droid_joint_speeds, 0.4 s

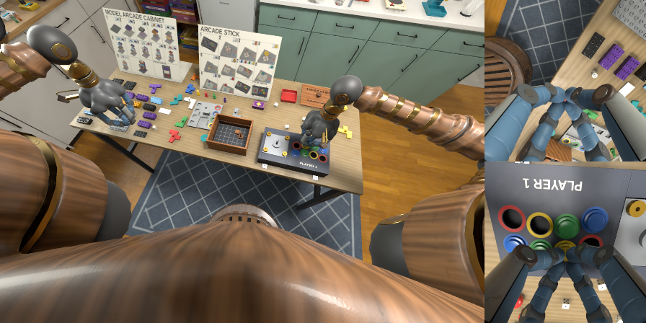R joints 65 78 -99 130 75 -91 27, 499 -247 891, 0 0 -100, 77 64 0, 10, tips 0 -14 179, 15 0 179, 0 16 179, -14 0 179. L joints 95 88 -89 126 89 -92 -79, 454 519 988, 0 0 -100, 35 94 0, 5, tips 0 12 178, 13 0 177, 0 -12 178, -11 0 178. Torso joints 296. Base. Camera 85 16 1520, 41 4 -91, 11 -99 1

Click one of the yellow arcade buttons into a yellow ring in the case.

[0.00, 0.01, -0.03, -0.01, -0.01, 0.03, 0.00, 0.98, 0.000, 0.005, -0.001, -0.005, 0.000, -0.002, 0.000, -0.006, -0.002, 0.006, 0.000, -0.003, 0.00, 0.00, 0.00, 0.00, 0.00, 0.00, 0.00, 1.00, 0.000, 0.000, 0.000, 0.000, 0.000, 0.000, 0.000, 0.000, 0.000, 0.000, 0.000, 0.000, 0.002, 0.000, 0.000, 0.000]
